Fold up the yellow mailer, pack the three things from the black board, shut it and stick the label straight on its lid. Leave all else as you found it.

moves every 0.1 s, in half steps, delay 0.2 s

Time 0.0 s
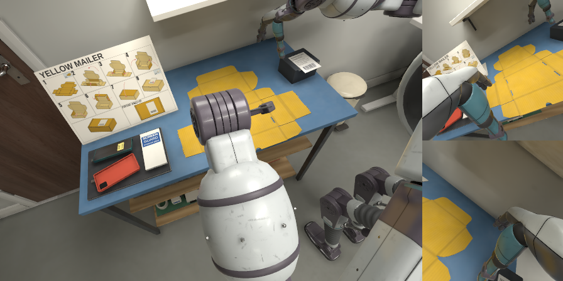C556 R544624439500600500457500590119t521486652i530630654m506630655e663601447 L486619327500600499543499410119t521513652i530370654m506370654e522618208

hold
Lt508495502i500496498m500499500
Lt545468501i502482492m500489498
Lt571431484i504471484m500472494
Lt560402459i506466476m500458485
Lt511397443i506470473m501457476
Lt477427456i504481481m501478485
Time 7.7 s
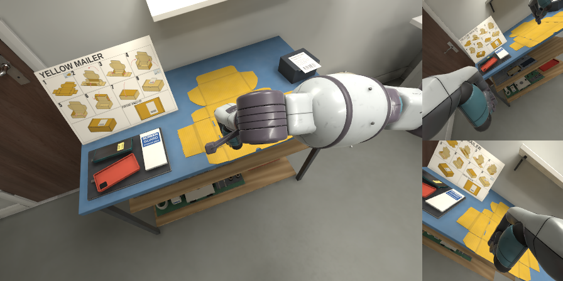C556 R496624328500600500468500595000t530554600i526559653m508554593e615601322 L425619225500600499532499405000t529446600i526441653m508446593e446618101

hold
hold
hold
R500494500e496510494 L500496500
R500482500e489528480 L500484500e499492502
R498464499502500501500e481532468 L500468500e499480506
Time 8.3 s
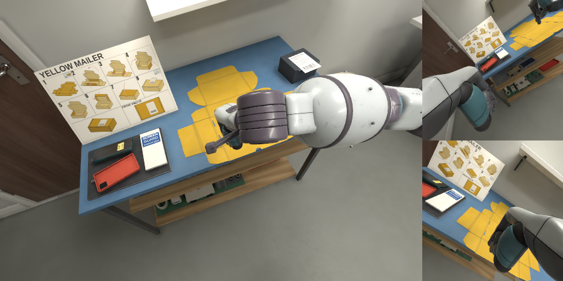C556 R496624328500600500468500595000t530554600i526559653m508554593e615601322 L425619225500600499532499405000t529446600i526441653m508446593e446618101

R499450502e478520462 L499452502502500501500e497468507
R499438502e475508463 L500440500e492460508
R500442500e478500466 L500442500e492460508
R499446497e479490469 L500446500e492460508
R500452500503500499500e486482472 L500454500500500500500e498460505
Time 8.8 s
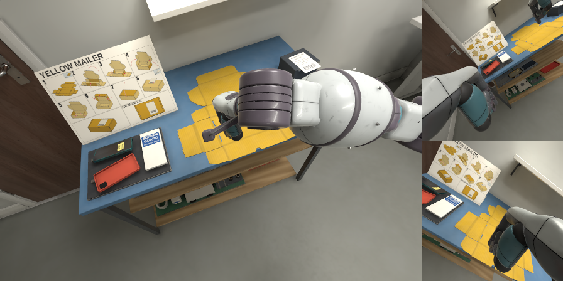C556 R496612328499600501468499595000t530554600i526559653m508554593e611606315 L425608225499600500532500405000t529446600i526441653m508446593e445612103

R500452500e487480470 L500454500e498462504
R500456500e488480468 L500456500e499462502
R500458500e487482464 L500456500e498460504
R498464499e485486459 L500460500e501462503
R499474497500500500500e489490451 L500468500e504464500
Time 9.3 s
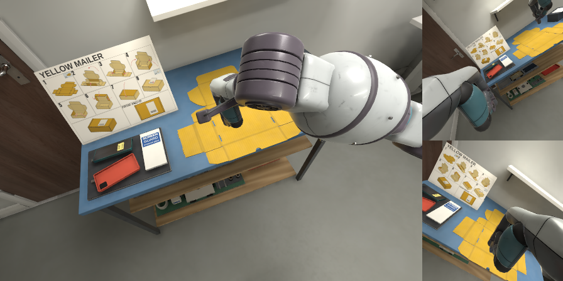C556 R496600328500600501468499595000t530554600i526559653m508554593e607602307 L425596225499600501532501405000t529446600i526441653m508446593e444602104

R501492498498500499500e488508449 L501486498498500499500e507474499
R501506498e488520462 L501500498e505490498
Re492520483 L501506498498500499500
hold
hold
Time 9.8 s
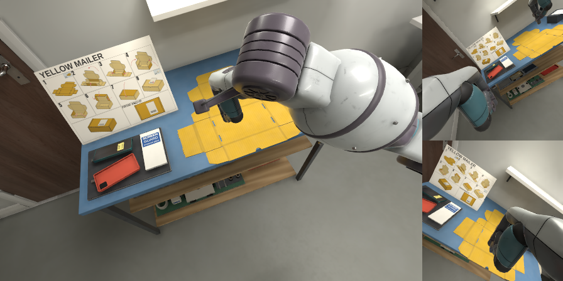C556 R496597328500600499468501595000t530554600i526559653m508554593e603602296 L425592224500600499532499405000t529446600i526441653m508446593e445595104

R500496500
hold
Re482522477
Re464542453
Re450554439
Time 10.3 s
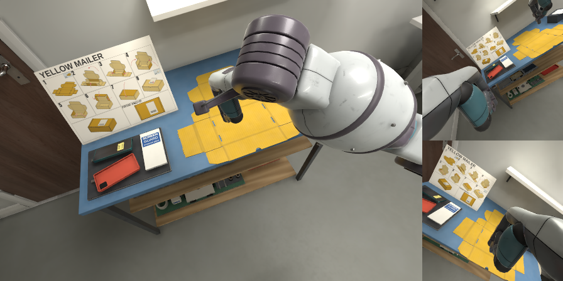C556 R496597328500600500468500595000t530554600i526559653m508554593e603603296 L425592224500600499532499405000t529446600i526441653m508446593e445595104

Re447550437
R498500499e446546435
Re444540434
Re443536431
Re442532429
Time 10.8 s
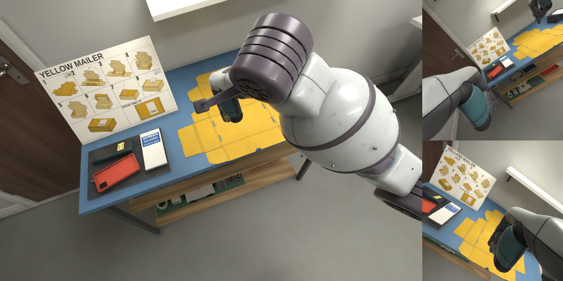C556 R496597328499600499468500595000t530554600i526559653m508554593e592615282 L425592224500600499532499405000t529446600i526441653m508446593e445595104

Re441526430
Re457516448
hold
hold
hold
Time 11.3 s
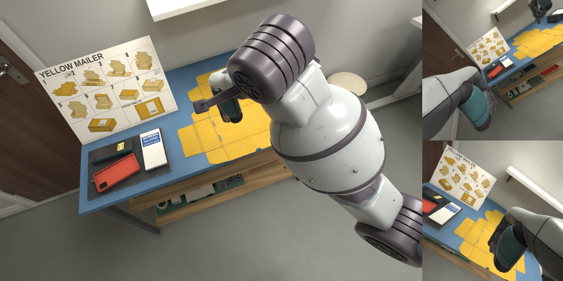C556 R496597328500600499468501595000t530554600i526559653m508554593e578622266 L425592224500600499532499405000t529446600i526441653m508446593e445595104

hold
R500498500
R508504508502500501500e515502511 L502506510503502499500
R529522534504498502500e566502540 L511524540508504497500
R551544564504496502500e616496569 L521542572511508494500
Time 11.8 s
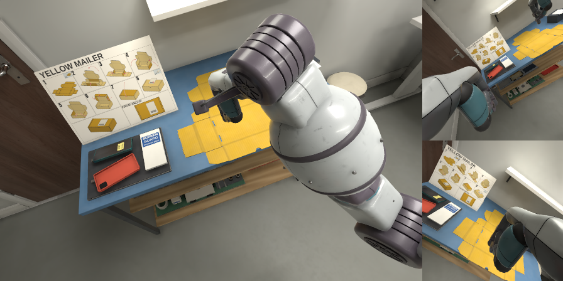C556 R496597328500600500468500595000t530554600i526559653m508554593e578622265 L425592225500600499532499405000t529446600i526441653m508446593e445595104

R563552580504494502500e645484583 L528548595513508495500
R565558581503494503500e652474578 L532546606511506496500
R562556578503494503500e643472563 L532542606509504500500
R561554575503494503500e614484533 L533538604509504500500
R560554572502494505500e581506501 L533540604509504500500e462508571
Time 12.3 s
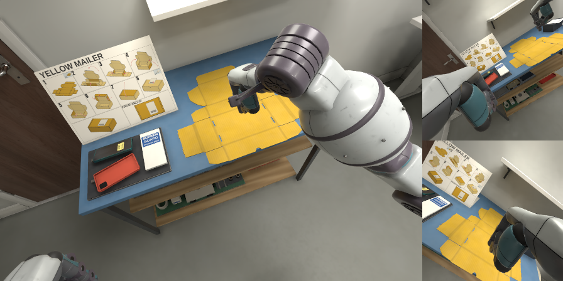C556 R509608344500600504465496593000t530554600i526559653m508554593e604619280 L431602245504600507527506404000t529446600i526441653m508446593e441597111

R562558573504494506500e561520481 L535538605e467512580
R561560575505494504500e556518481 L534538607506502501500e471518586
R560562577505494502500 L534536607506504501500e480524590
R559564574505494502500 L534538607506504501500
R560564572505494504500 L534538607505502502500
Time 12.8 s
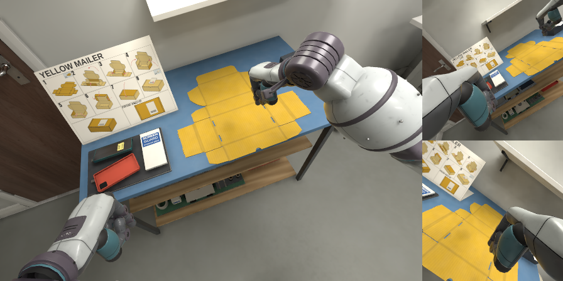C556 R524622363497600507460492591000t530554600i526559653m508554593e624619282 L439611271504599511524510403000t529446600i526441653m508446593e431598130

R559564570505494504500 L536538607505502502500
R558568571505494504500 L537538606505502502500
R553572567505494504500 L537538606505502502500
R551576562505496502500 L536540607505502502500
R540576548505496502500 L536540607505504502500
